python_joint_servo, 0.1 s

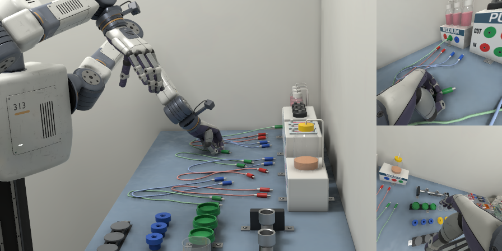R joints 125 8 -79 95 -91 101 -93, 445 76 345, 0 0 -100, 100 0 0, 96, tips 15 -12 123, 21 106 124, 4 106 125, -13 107 122, -28 104 102. L joints 46 121 -89 129 29 -58 158, 258 627 -4, 41 10 -91, 24 -97 0, 0, tips 18 -37 106, 19 -53 107, 7 -43 68, -10 -40 60, -21 -40 54. Torso joints 623. Base. Camera 1456 -972 614, -62 74 -25, 78 63 -5
right.servo_j([2.174, 0.134, -1.376, 1.659, -1.597, 1.763, -1.624])
right.gripper.move(0.096)
right.move_thumb(0.015, -0.012, 0.123)
right.move_index(0.021, 0.106, 0.124)
right.move_middle(0.004, 0.106, 0.125)
right.move_ring(-0.013, 0.107, 0.122)
right.move_little(-0.028, 0.104, 0.102)
left.servo_j([0.803, 2.114, -1.551, 2.249, 0.506, -1.005, 2.750])
left.gripper.move(0.000)
left.move_thumb(0.018, -0.037, 0.106)
left.move_index(0.019, -0.053, 0.107)
left.move_middle(0.007, -0.043, 0.068)
left.move_ring(-0.010, -0.040, 0.060)
left.move_little(-0.021, -0.040, 0.054)
torso.move(0.623)
base.move(0.000, 0.000, 0.000)

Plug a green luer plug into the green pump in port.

right.servo_j([2.174, 0.136, -1.375, 1.661, -1.596, 1.763, -1.623])
left.servo_j([0.800, 2.149, -1.521, 2.264, 0.542, -0.998, 2.718])
left.move_thumb(0.018, -0.042, 0.104)
left.move_index(0.020, -0.049, 0.106)
left.move_middle(0.007, -0.043, 0.065)
left.move_ring(-0.010, -0.041, 0.058)
left.move_little(-0.021, -0.041, 0.052)
